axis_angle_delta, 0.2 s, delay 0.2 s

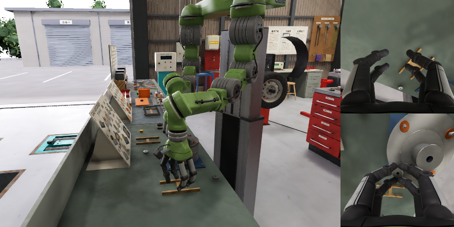R 374 101 122, -1 -1 -100, -98 21 0, 2, tips 19 -7 147, 18 11 146, -18 7 146, -18 -6 147. L 514 355 99, -1 0 -100, 18 -98 0, 37, tips 19 27 146, 18 -26 147, -18 -26 147, -18 27 146. Base. Camera 863 918 519, -48 -83 -28, -87 50 -1

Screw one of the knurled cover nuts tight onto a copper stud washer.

right position: -0.2 -0.1 -0.1; rotation: 0.06 -0.04 -1.00 6.3; gripper: 0.0; thumb: -0.1 1.4 -0.7; index: 0.0 -1.9 -0.9; middle: 0.0 -1.8 -1.0; ring: 0.0 1.9 -1.0
left position: 0.0 0.0 0.0; rotation: 0.45 -0.89 0.02 0.1; gripper: 3.8; thumb: 0.0 0.0 0.0; index: 0.0 -0.1 0.0; middle: 0.0 0.0 0.0; ring: 0.0 0.0 0.0
base: 0.0 0.0 0.0
